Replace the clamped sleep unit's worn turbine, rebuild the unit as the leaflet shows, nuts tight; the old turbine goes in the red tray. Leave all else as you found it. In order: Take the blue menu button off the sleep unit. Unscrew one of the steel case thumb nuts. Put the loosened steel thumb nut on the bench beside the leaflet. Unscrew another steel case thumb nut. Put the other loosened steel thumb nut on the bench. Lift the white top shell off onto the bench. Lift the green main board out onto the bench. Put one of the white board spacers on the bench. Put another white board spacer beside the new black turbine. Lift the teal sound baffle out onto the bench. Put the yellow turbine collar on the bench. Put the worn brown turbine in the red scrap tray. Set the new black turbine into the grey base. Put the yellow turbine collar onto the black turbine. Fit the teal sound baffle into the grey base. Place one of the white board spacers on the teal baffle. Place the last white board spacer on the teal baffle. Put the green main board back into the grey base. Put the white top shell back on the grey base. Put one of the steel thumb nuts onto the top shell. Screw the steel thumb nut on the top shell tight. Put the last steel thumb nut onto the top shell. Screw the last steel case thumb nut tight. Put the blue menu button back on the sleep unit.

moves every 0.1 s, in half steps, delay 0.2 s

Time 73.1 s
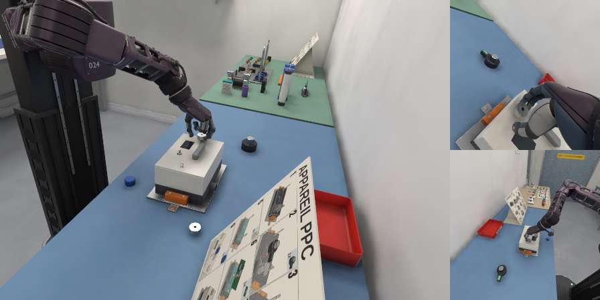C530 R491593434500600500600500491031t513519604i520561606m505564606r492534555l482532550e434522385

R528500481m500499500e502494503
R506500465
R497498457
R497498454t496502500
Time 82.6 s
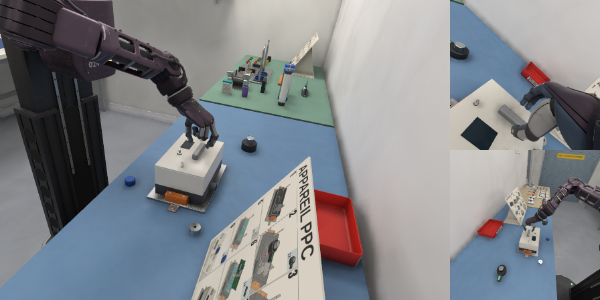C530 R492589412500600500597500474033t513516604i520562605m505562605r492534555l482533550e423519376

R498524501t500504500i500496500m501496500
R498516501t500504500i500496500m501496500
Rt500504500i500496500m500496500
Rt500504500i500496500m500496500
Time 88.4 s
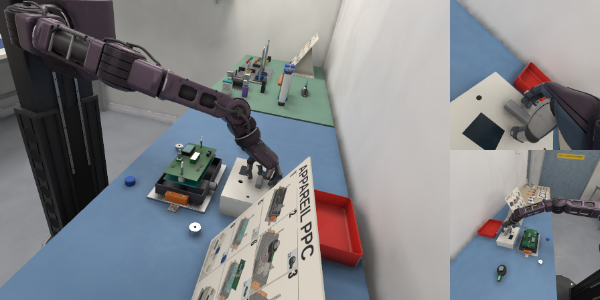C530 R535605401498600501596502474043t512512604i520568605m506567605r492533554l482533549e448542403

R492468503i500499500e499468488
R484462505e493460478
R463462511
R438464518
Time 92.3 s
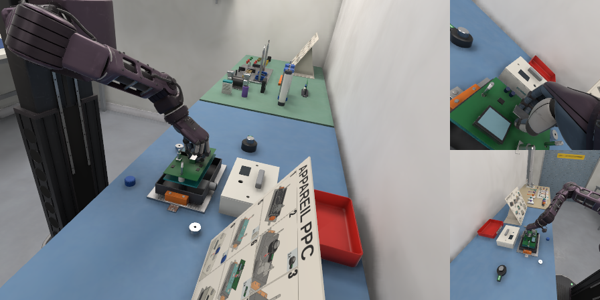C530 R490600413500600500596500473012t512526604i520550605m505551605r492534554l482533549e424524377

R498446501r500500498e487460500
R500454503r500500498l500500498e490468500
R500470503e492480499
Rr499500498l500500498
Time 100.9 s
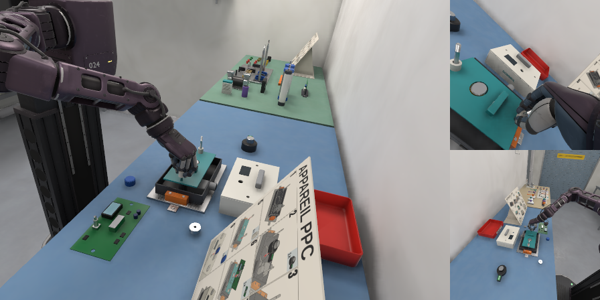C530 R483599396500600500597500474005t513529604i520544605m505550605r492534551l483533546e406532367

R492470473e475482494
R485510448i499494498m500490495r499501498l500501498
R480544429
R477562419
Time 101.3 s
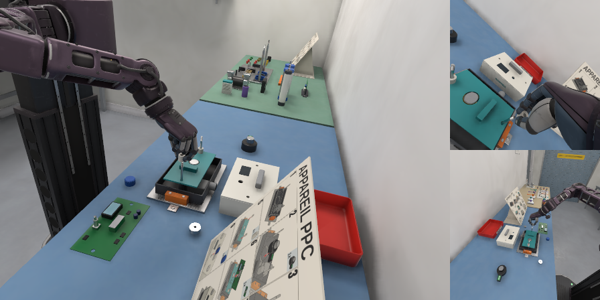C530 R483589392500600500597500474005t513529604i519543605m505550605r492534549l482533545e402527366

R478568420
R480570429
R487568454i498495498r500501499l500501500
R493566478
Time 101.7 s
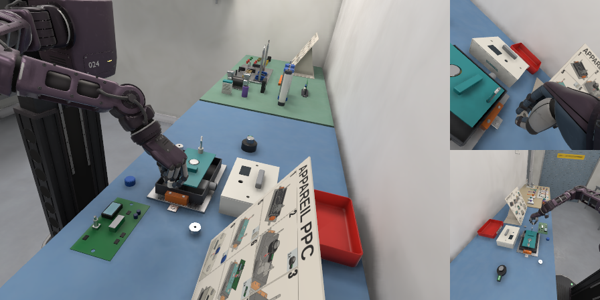C530 R478601376500600500597500474005t513529604i520543605m505550605r491535548l482534543e395534364

R496564495e510526503
R498558501e517526505
R500542503e511522504
R500526503e504514502
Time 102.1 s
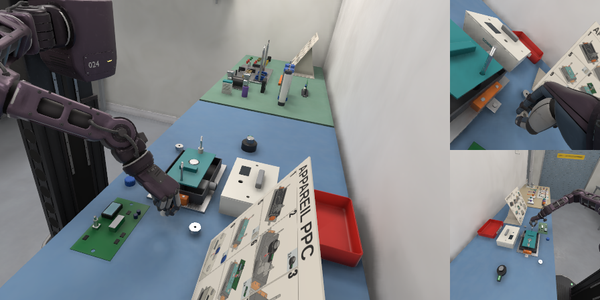C530 R477615372500600500597500475005t513529604i519543605m505550605r491535547l482535543e397539364

R500512503e504506502
hold
hold
hold
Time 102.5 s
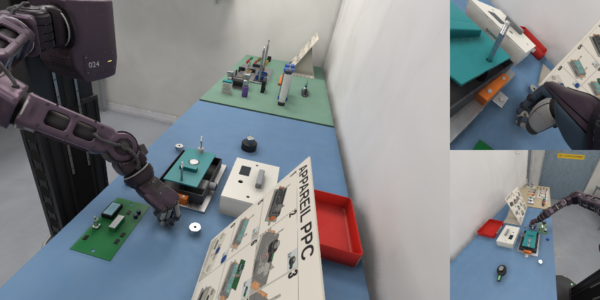C530 R477619372500600500597500474005t513529604i519543605m505550605r491535547l482535543e398541365

hold
Rt500508498i500498499m500494498
Rt500499500i500499500m500499500
Rt500498500i500502500m500502500
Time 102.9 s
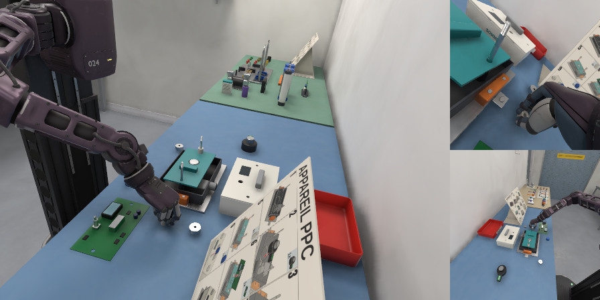C530 R477619372500600500597500474005t513529604i519543605m505550605r491535547l482535543e398541365

Rt500496500i500504500m500504500
Rt500491500i501515500m500511500r500500501l500500501
Rt500483500i500525500m500518500r500498503l500498504
Rt500488500i500519500m500513500r500499505l500499503
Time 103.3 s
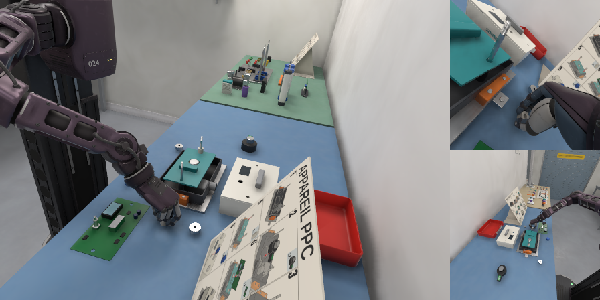C530 R477620372500600500597500474011t512525604i520545605m505553605r491535547l482535543e398541365

Rm500510500l501498505
Rt500499500i500502500m500503500r500500502
Rm500499500r500500502
hold
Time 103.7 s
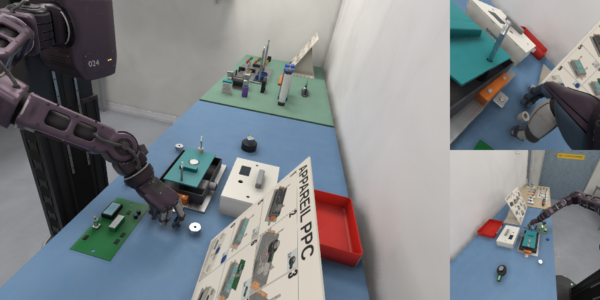C530 R477620372500600500597500474042t512512604i520566605m505568605r492534552l482533547e398541365

Rr500500502l500500501
R498492501r500500502l500500501
R498480501
R500468503
R501458507r500500501
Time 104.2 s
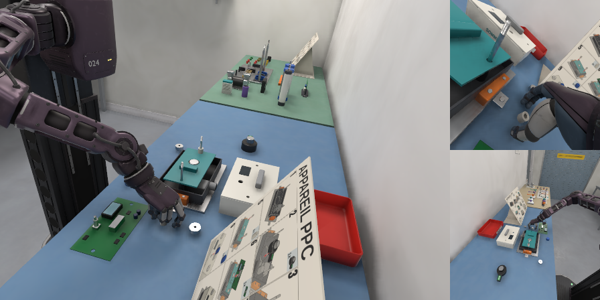C530 R477619372500600500597500474041t512512604i520566605m505567605r492534554l482533550e397540365

R504454522
R512452544
R517454568
R522456587e533484507
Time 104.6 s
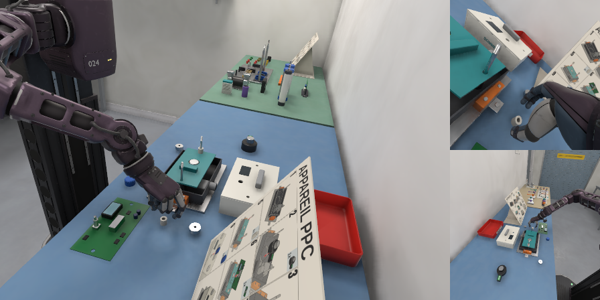C530 R477611374500600500597500474041t512512604i520566605m505567605r492534555l482533550e397537364

R525460597e550484512
R526464601e556486517
R526468601e564490523
R526470604
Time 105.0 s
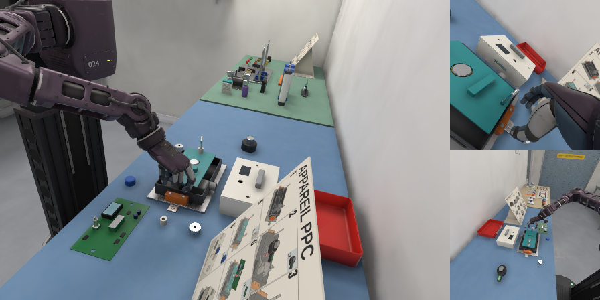C530 R482602391500600500597500474041t512512604i520566605m505567605r492534555l482533550e405534366

R526474604
R526478604
R526482604e576496545
R525488600e574494552
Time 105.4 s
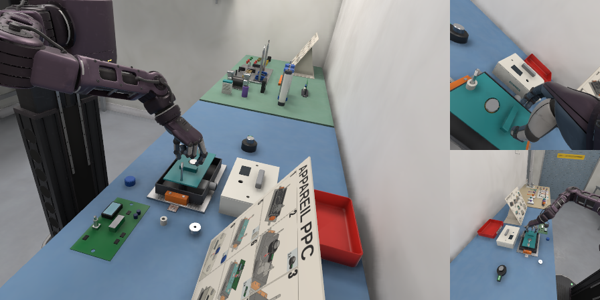C530 R487597411500600500597500474041t512512604i520566605m505567605r492534555l482533550e420533373

R521498585
R514510560
R507508535
R504508518
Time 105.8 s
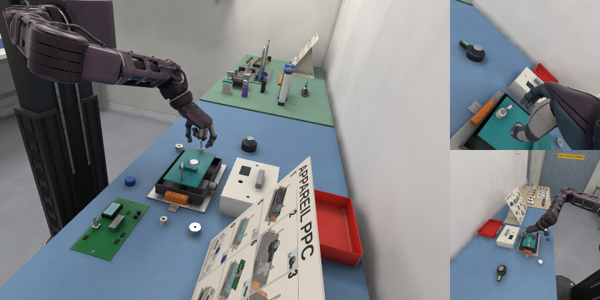C530 R492595429500600500597500474041t512512604i520566605m505567605r492534555l482533550e432533382

R502504509
hold
hold
hold
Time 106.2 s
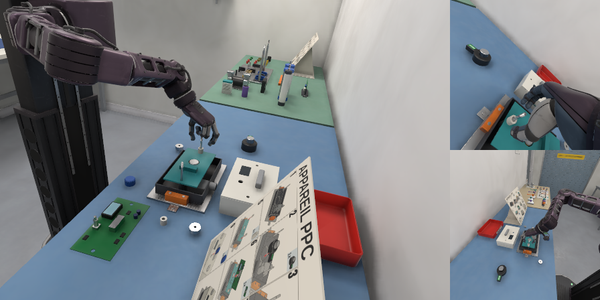C530 R493597432500600500597500474041t512512604i520566605m505567605r492534555l482533550e434534383

R498510504t500505500i500495500m500495500
R498520504
R498526504t500505500i500495500m500495500
R498526504t500504500i500495500m500495500
R498526504t500504500i500495500m500495500
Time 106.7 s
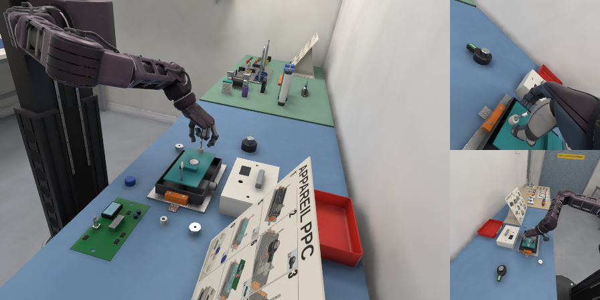C530 R493600432500600500597500474034t512516605i520562605m505562605r492534555l482533550e434537384

R498524504t500504500i500495500m500495500
R500514503499500498500t500504500i500495500m500495500
R500506503t500505500i500495500m500495500
Rt500505500i500495500m500495500
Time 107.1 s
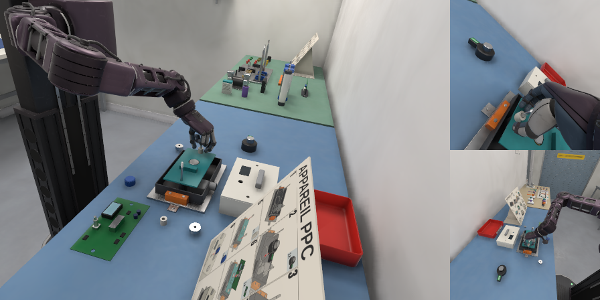C530 R493605432500600500597500474024t513520605i520556605m505557605r492534555l482533550e434540384

Rt500505500i500494500m500494500
Rt500505500i500494500m500494500
Rt500505500i500494500m500494500
Rt500500499i500494500m500500499
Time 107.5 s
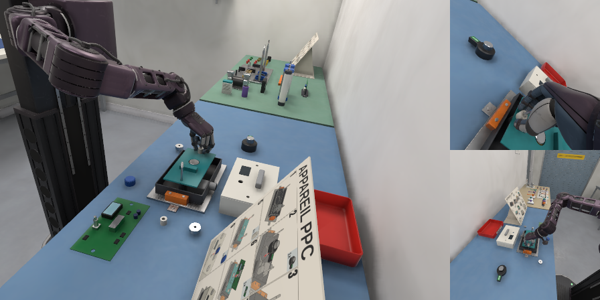C530 R493605432500600500597500474012t513526605i520550606m505551606r492534555l482533550e434540384

Rt500502500i500495500m500498499
Rt501510497i499497498m500494497r500500499
R500498503t501516495i498495497m499491496r500500497l500500498
R500486503l501500498
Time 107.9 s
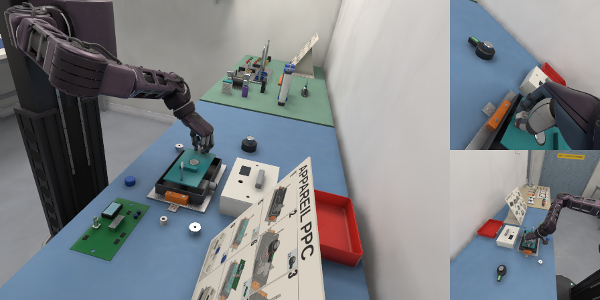C530 R493605432500600500597500474009t513526605i521545606m505550606r492534555l482533550e434540384

R500472503m499491496e501478502
R498452501r500500498l501501498e499460496
R498438501r500500498
R500430503t500513496r500500498l500500498e497438500
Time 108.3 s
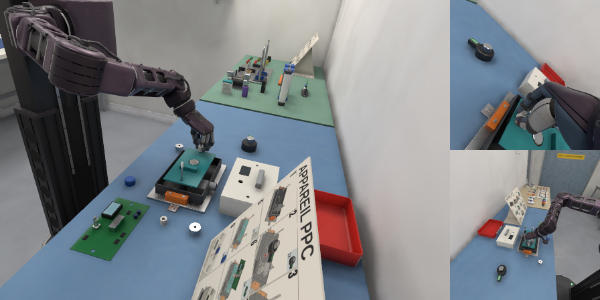C530 R493601432500600500597500474006t513528604i520545605m505549606r492534553l483533548e434536384

R504432505e501432507
R521466517r500500498l500500498
R543508529
R564542539
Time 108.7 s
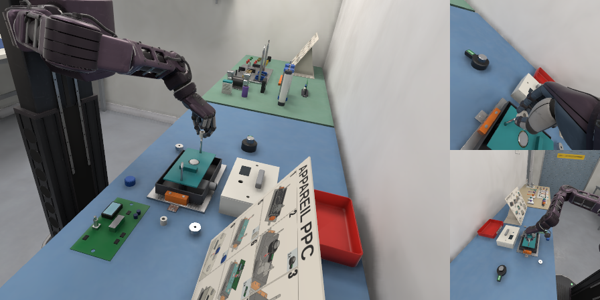C530 R494589432501600500597499474006t513528604i520545605m505549606r492534551l482533546e435526385

R573562544i499495498m500490496r500501498l500501498
R575570548t500515495
R574574546t500517494i499494498m500488495
R570576544t500518493i499494497r500501499l500501499
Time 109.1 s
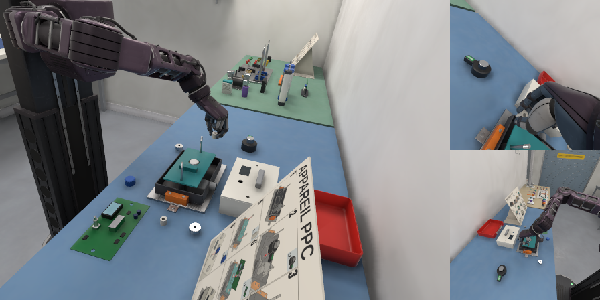C530 R506597440500600500597500474006t513528604i520545605m505549606r492534548l482534544e445534396

R565576541
R552566533m499487494
R536552523
R517538512
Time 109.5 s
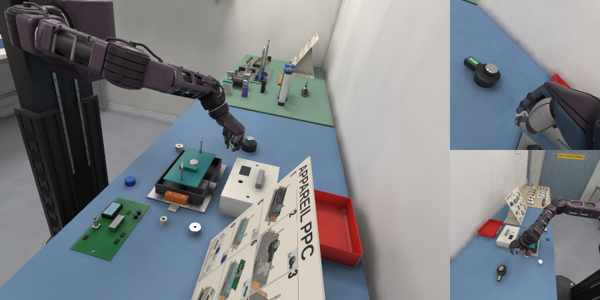C530 R520612448499600500597501474005t513529604i520544604m506550607r492535547l482535543e452546410

R505526503
R498514501
hold
R498502501
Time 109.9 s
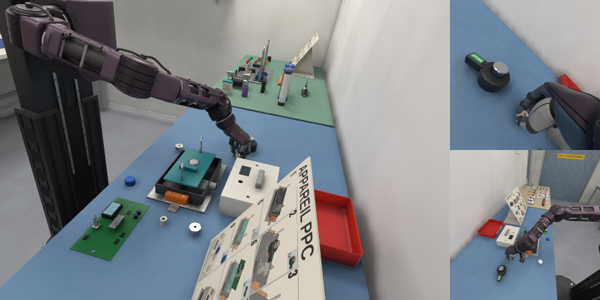C530 R524619450500600500597500474005t513529604i520544604m505550607r492535547l482535543e452551414

hold
Rt499517494i498496499m500486493r499501500
Rt499509498i499498500m500493497
Rt500501500i500499500m499500500r500499500
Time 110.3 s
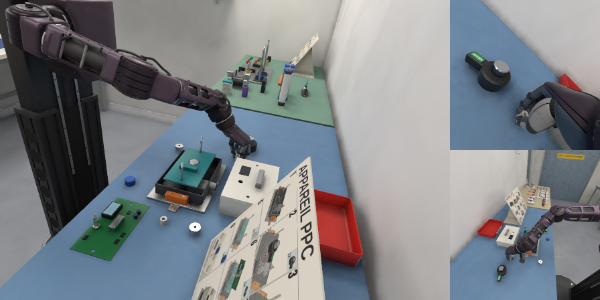C530 R524619450500600500597499474005t513529604i520544604m505550607r492535547l482535543e452551414

Rt501499500i501502500m499502500r501499500
Rt501497500i501505500m499504500
Rt501491499i502513500m500511499r500500502l500500501
Rt500490499i500514500m500511499r500499505l501497503
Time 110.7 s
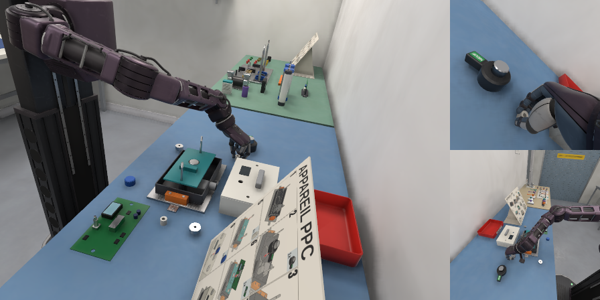C530 R524619450500600500597499474008t513527605i520545605m505551607r492535547l482535543e452551414

Rt500495500i499510501m500510499l500499504
Rm500503499r500499503l500499505
Rm500498500r499500502l500500504
Rr499500503l501499503
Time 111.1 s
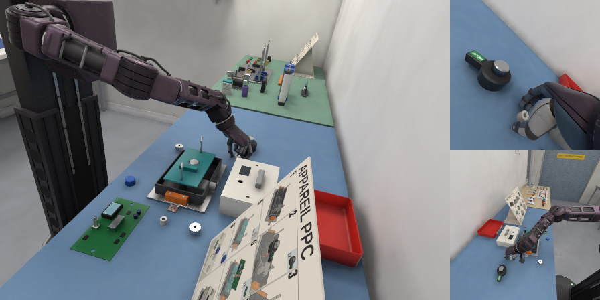C530 R524620450500600500597500474029t513519604i520558605m505562605r492534552l482533546e452551414

R498492501t499501500r500500502l500500501
R500480503m500498500r500500502l500500501
R496468498500498500500l500500501
R490460490500492500500r500500501
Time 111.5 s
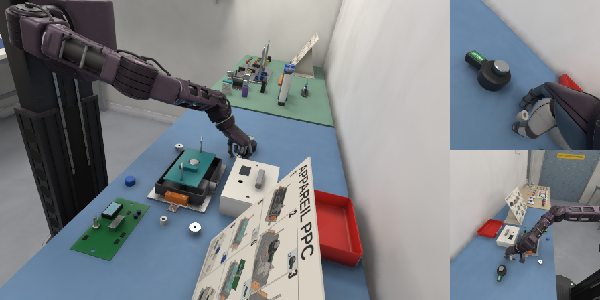C530 R524619450500600500597500474027t513520605i520559606m505560605r492534554l482533549e452550414

R477456477500480500500r500500501e487460451
R465456462500462500500
R455460452500448500500
R452466449500440500500
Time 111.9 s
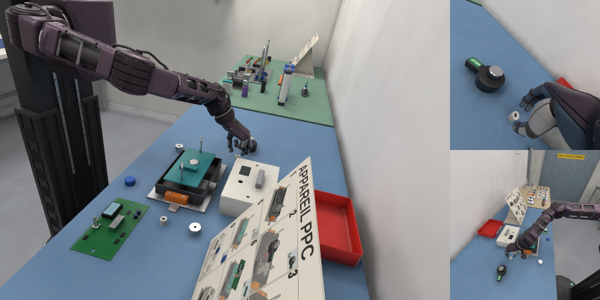C530 R521611447500600500599500484026t512520605i520559606m505558605r492534555l482533550e449543405

R451470450500440500500
R451472450500440503500
R452472451500440503500
R453474450500440500500
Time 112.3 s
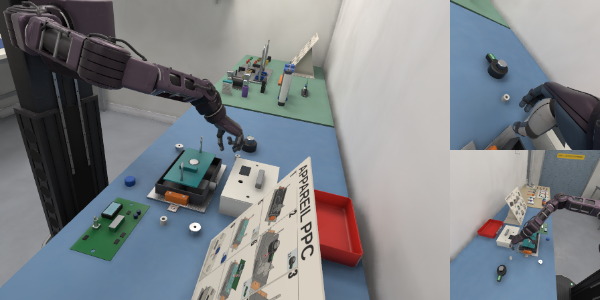C530 R512604436501600500597499523026t512520605i520559606m505558605r492534556l482533550e439536389

R455476449500440500500
R454478447500440500500
R453482450501440502500e453524463
R453482450500440500500
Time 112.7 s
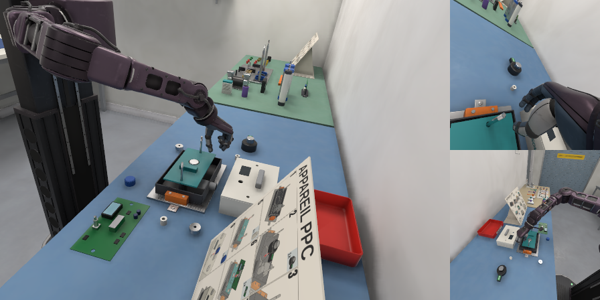C530 R502600426500600499580500560026t512520605i520559606m505558605r492534556l482533550e429534379

R452486451500440500500
R453488450500438500500
R457496455500446500500
R466504463500460500500
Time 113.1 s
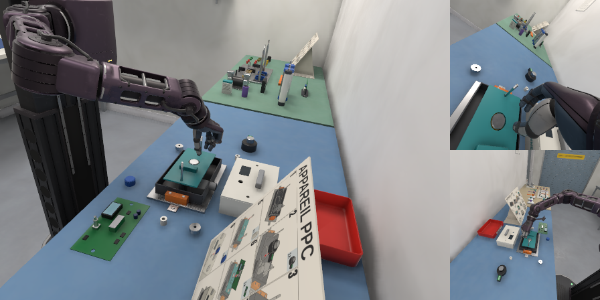C530 R493596415501600500550500587026t512520605i520559606m505558605r492534556l482533550e421539374

R477510477498476501500
R490506490498488501500
R494502499
hold
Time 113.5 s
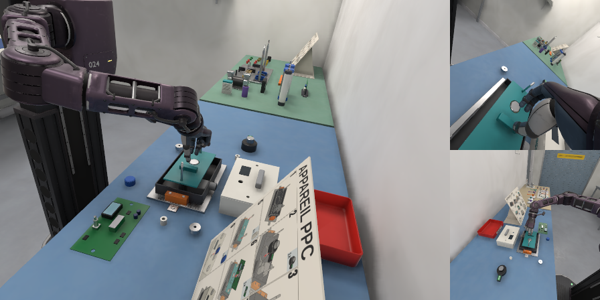C530 R487597408501600500527499596026t512520605i520559606m505558605r492534556l482533550e420541373

hold
hold
R500510503t500506500i500494500m500495500
R500520503
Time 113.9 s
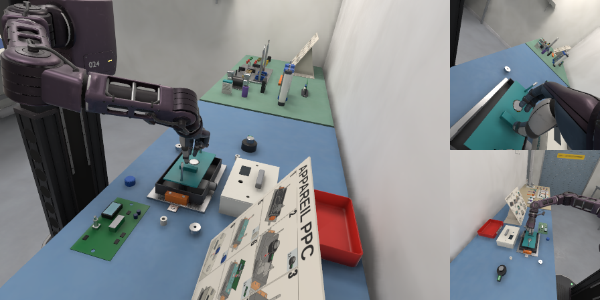C530 R486597408500600500526500597026t512520605i520559606m505558605r492534556l482533550e419541373

R500526503i500494500m500495500e505508503
R500526500t500505500i500493500m500495500
R498526501t500505500i500494500m500495500
R498526501t500505500i500493500m500495500
